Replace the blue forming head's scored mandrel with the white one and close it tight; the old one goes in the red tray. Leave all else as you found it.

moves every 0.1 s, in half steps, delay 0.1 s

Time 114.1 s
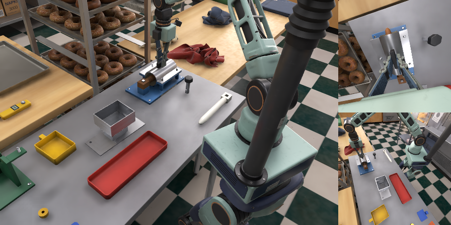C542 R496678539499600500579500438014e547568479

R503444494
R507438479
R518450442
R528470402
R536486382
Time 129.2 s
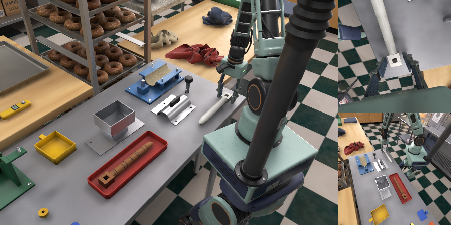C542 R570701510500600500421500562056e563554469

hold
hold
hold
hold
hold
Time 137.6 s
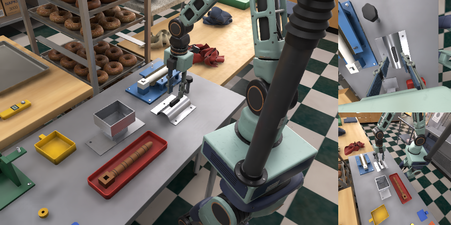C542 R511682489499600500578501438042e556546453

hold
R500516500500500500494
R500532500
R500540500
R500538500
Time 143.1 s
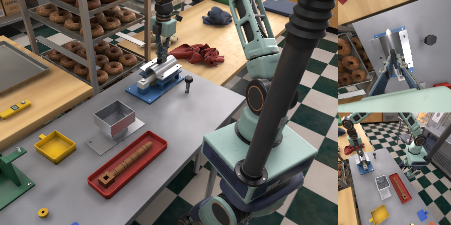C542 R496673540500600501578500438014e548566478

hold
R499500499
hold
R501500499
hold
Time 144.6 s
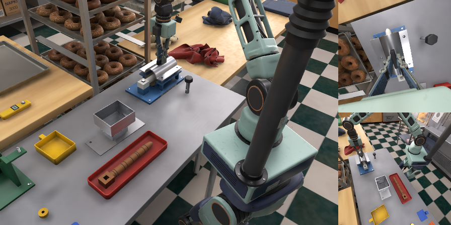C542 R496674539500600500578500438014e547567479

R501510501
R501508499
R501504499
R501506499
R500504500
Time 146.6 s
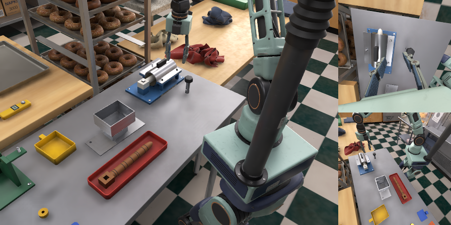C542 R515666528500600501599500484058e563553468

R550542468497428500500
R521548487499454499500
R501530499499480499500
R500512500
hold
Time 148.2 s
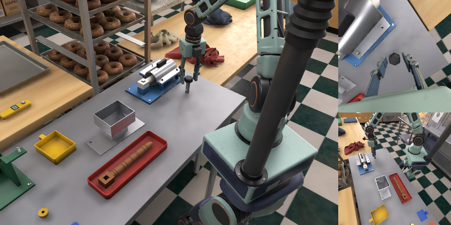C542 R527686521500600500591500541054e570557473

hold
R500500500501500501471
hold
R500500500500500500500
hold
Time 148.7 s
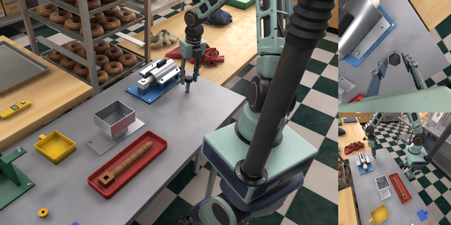C542 R527687521500600500591500541045e570557473

hold
hold
hold
hold
R500476500
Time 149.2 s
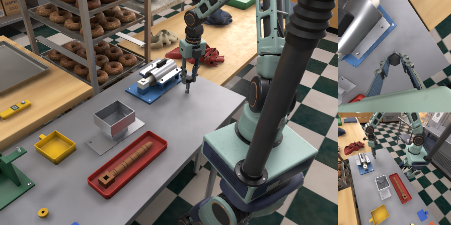C542 R527687521500600500591500541036e570557473

R500450500
R500422500500498500500
R500402500
R497390503500496500500
R489394506499492499500
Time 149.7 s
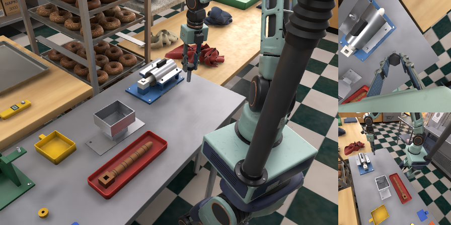C542 R527668521500600501591500542036e573550465

R464416523499492499500
R434444542499492499500
R412474556499490501500
R405496561500490500500
R401502562501492501500
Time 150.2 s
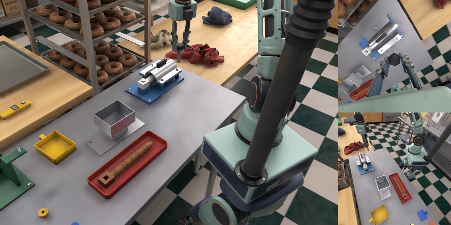C542 R512651531500600499587500550036e569552467

R403504559501494501500
R406510559501494501500
R413522555
R443542536504498501500
R475558517
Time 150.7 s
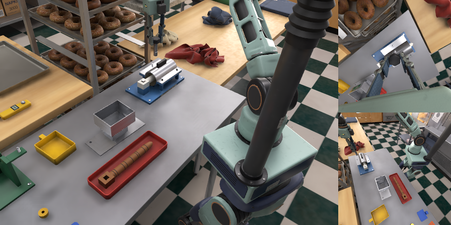C542 R487655546500600499584500554036e549572484

R494550506
R501530501
R503514500
hold
R500500500
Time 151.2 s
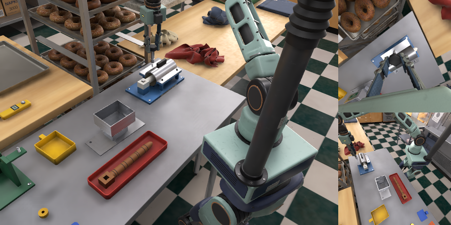C542 R485664547500600501584500554036e547577486

hold
R500500500
R500504500
R499508501
R499510501
R499510501
R500508500
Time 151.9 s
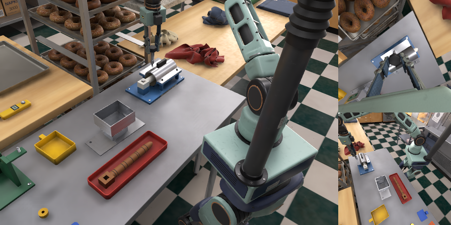C542 R485666548500600501584500554036e546578487

R500508500
R500508500
R500510500
R500508500
R500508500
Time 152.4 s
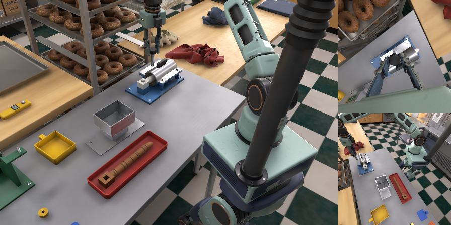C542 R485669548500600501584500554036e546579487

R500508500
R500506500
R500500500
hold
hold
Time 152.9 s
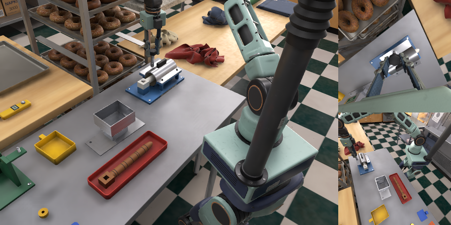C542 R485670548500600501584500554036e546579487

hold
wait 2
R500500500500546500500
R500502500500594500500
R501502499500610500500
R501502499500612500500
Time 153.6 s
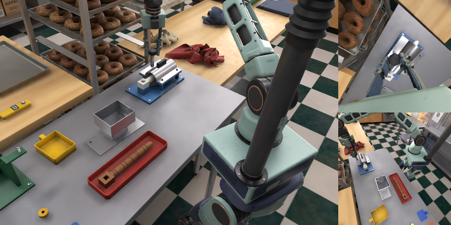C542 R485670548500600501599500512036e545578486

R501502499500612500500
R501502499500614500500
R501502499500612500500
R501502499500612500500
R501502499500614500500
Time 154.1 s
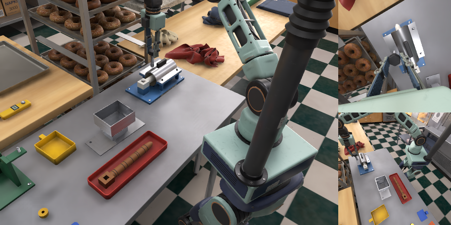C542 R485670548500600501558500419036e540576482

R501502499499612499500
R501502499499614499500
R501502499499612499500
R501502499499612499500
R501502499499614499500
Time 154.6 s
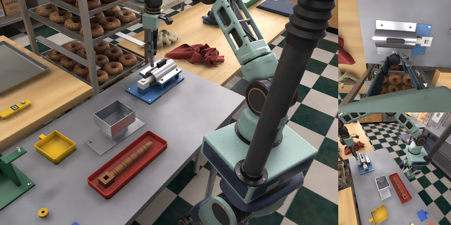C542 R485670548500600501457500410036e535575479

R501502499499612499500
R501502499499612499500
R501502499499614499500
R501502499499612499500
R501502499499614499500
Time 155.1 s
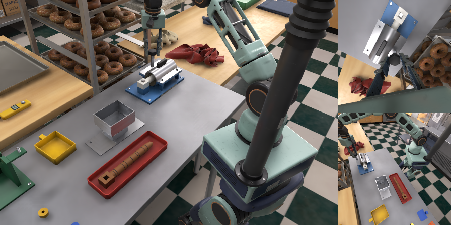C542 R485670548500600500400500494036e529575475

R501502499499614499500
R501502499499612499500
R501502499499612499500
R501502499499612499500
R501502499500614497500
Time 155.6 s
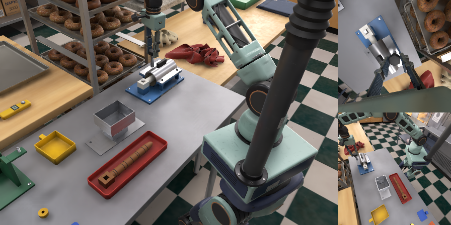C542 R485670548499600500447500585036e524576472

R501502499500614497500
R501502499499614499500
R501502499499612499500
R501502499499612499500
R501502499499612499500
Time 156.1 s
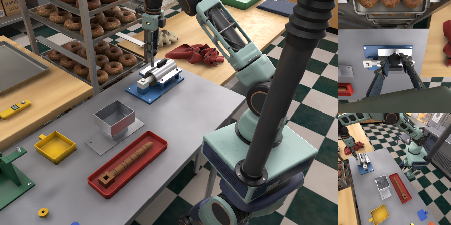C542 R485670548499600501548500588036e519578469

R501502499499606499500
R501502499499564499500
hold
R501502499497504500500
hold
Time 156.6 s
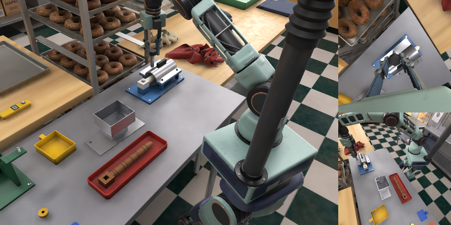C542 R485670548500600501590500544036e516580467

hold
R500500500500500500500
hold
hold
hold
R500500500500500500500
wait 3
R500500500500500500511
hold
R501502499500498500500
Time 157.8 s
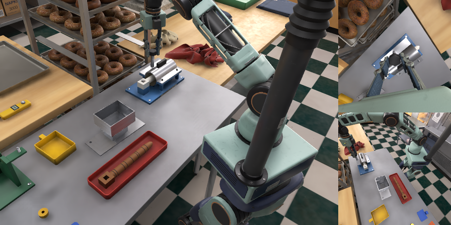C542 R485670548500600501590500543041e515580467

hold
R499502499499498501500
R499500499499470501500
R500500500500424500500
R501500501500396500500
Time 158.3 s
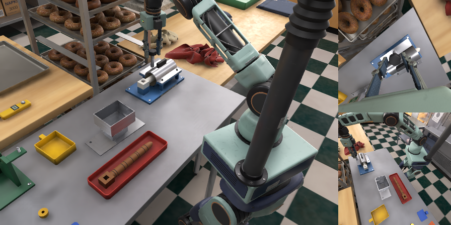C542 R485670547499600500581500558047e516580467

R501500501500388500500
R500500500500388500500
R500498500500388500500
R500500500500390500500
R500500500499386501500
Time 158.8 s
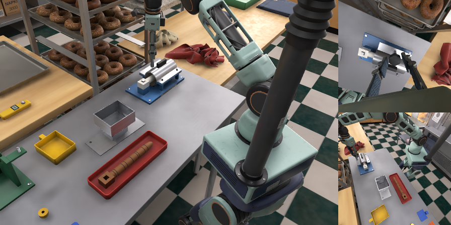C542 R485670547500600500490500600047e521578470

R500500500499386501500
R500500500500388503500
R500500500501386501500
R500500500500388500500
R500500500500388500500
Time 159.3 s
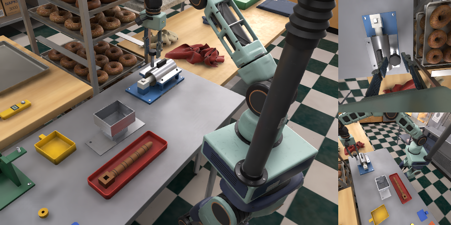C542 R485670547500600500408500539047e527576473

R500500500500386500500
R501500499500388500500
R500500500499388501500
R500500500499388501500
R501500501500388500500
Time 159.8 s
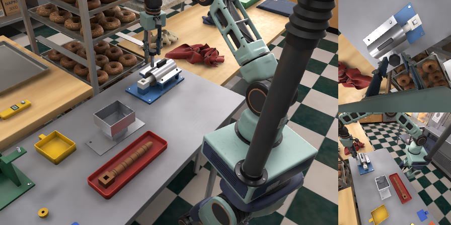C542 R485670547500600500422500437047e532575477

R500500500500390500500
R500500500500388500500
R500500500500386500500
R500500500500386500500
R500500500499388501500
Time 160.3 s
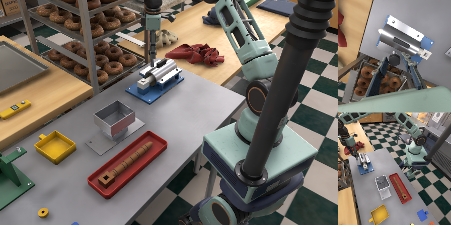C542 R485670547500600500517500401047e537576481

R500500500499388501500
R500500500500388500500
R500500500501386501500
R500500500501386501500
R501500501500386500500
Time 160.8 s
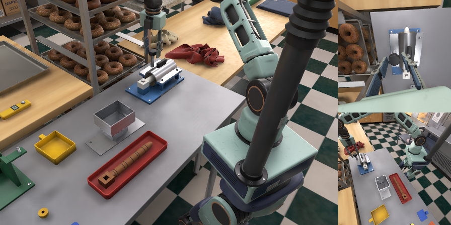C542 R485670547500600500594500467047e542577485

R500500500500388500500
R497500500499390501478
R500500500499416501500
R500500500500462500500
hold
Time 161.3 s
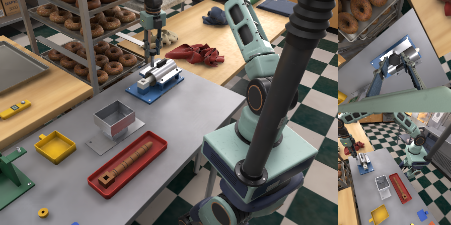C542 R485670548500600500584500554037e547580488

R500500500500500500500
hold
hold
hold
R500502500500548500500
R501502499500596500500
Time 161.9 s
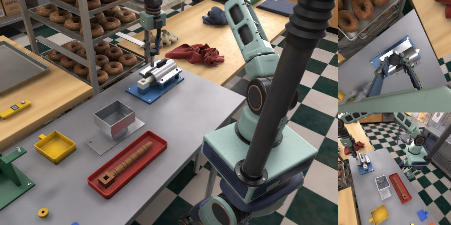C542 R485670548500600500586500551036e547580488

R501502499500612500500
R500502500499610499500
R500502500499614499500
R501502499500612497500
R501502499500612497500
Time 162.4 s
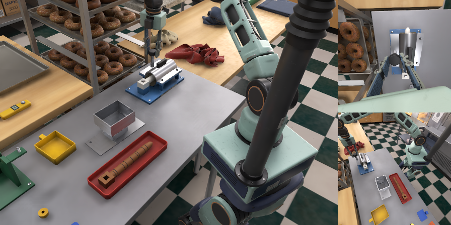C542 R485670548499600500587501450036e543577485

R501502499499612499500
R501502499499610499500
R501502499499612499500
R501502499497612497500
R501502499497614497500
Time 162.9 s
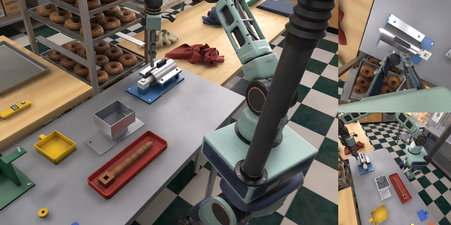C542 R485670548499600501499501400036e538575481

R501502499499614499500
R501502499499612499500
R501502499497614500500
R501502499497612500500
R501502499497614500500
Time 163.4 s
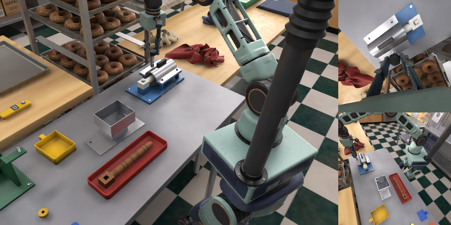C542 R485670548500600501412500453036e532575477

R501502499499614499500
R501502499500612500500
R501502499500612500500
R501502499500612500500
R501502499500614500500
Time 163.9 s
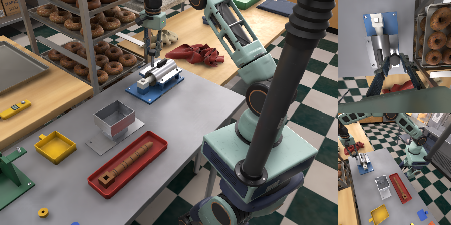C542 R485670548500600500416500555036e527576474

R500502497499614499500
R500502497499614499500
R500502497500612497500
R501502499500614497500
R501502499499612499500
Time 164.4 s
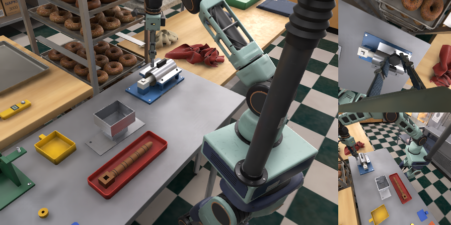C542 R485670548500600500507500600036e521577470

R501502499499614499500
R501502499499614499500
R501502499499604499500
R501502499499564499500
R501502499499524499500
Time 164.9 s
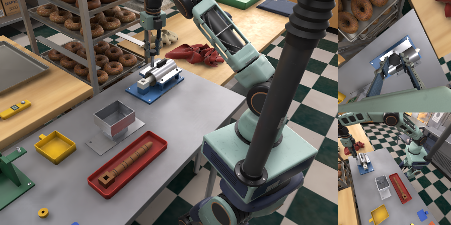C542 R485670548500600501588500548036e516580467

hold
hold
R501502499499498499511
hold
hold
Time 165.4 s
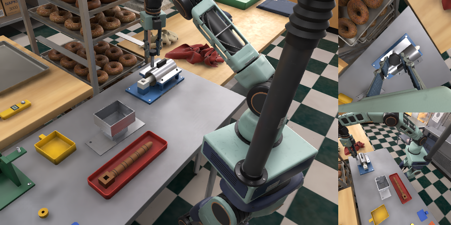C542 R486671547500600500590500543042e516580467

hold
R500500500500492500500
R500500500500452500500
R500500500501410501500
R500500500500392503500
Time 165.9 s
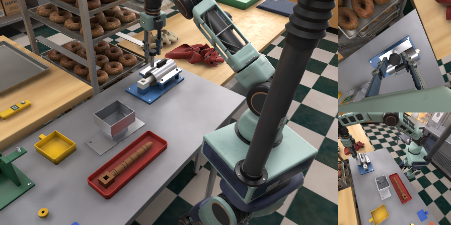C542 R485671547500600500577500564047e516580468

R499500499499386501500
R499498501500388500500
R499500501500386500500
R500500500500388500500
R501500501499390501500
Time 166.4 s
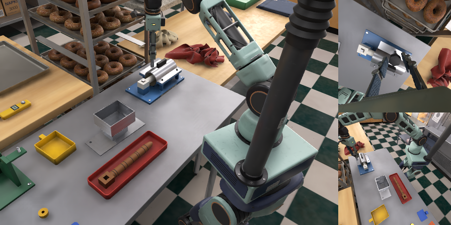C542 R485671547500600500481500598047e522578471

R500500500499386501500
R500500500501388501500
R500500500501388501500
R501500499500386500500
R500500500500390500500
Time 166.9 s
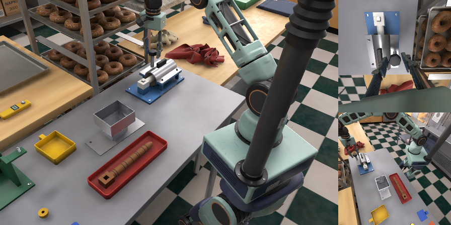C542 R486671547500600500405500530047e527576474

R500500500499388501500
R500498500499388501500
R500500500500390500500
R500500500500388500500
R500500500500388500500
